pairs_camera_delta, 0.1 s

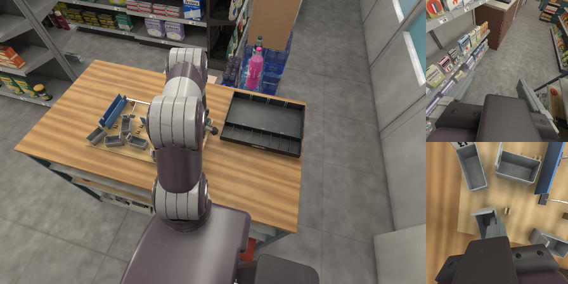R -110 8 926, -25 53 81, -9 -85 53, 2. L -489 588 255, -87 23 44, 5 -85 53, 94. Base. Head -75 58. Camera 1709, 0 -53 -85

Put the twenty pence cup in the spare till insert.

R: position x=+2 y=-24 z=-38 rotation rx=-0.6 ry=+0.5 rz=+0.9 grip=-2 | L: position x=+0 y=+0 z=+0 rotation rx=+0.1 ry=+0.1 rz=+0.0 | base forward=+0 left=+0 turn_left=+0.0
